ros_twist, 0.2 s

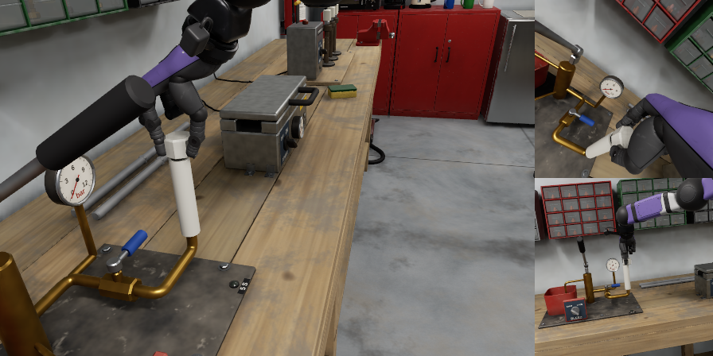R 604 421 1097, 0 0 -100, 99 -12 0, 29, tips 15 22 122, 24 63 123, 6 69 122, -8 28 65, -17 31 57. Camera 340 863 1306, 26 -84 -47, -96 -28 -4

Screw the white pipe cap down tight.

twist: {linear: {x: 0.000, y: 0.000, z: 0.000}, angular: {x: 0.00, y: 0.00, z: 0.00}}
gripper: {position: 0.014}
thumb: {thumb_x: 0.000, thumb_y: 0.000, thumb_z: 0.000}
index: {index_x: 0.000, index_y: 0.000, index_z: 0.000}
middle: {middle_x: 0.000, middle_y: 0.000, middle_z: 0.000}
ring: {ring_x: 0.000, ring_y: 0.000, ring_z: 0.000}
little: {little_x: 0.000, little_y: 0.000, little_z: 0.000}
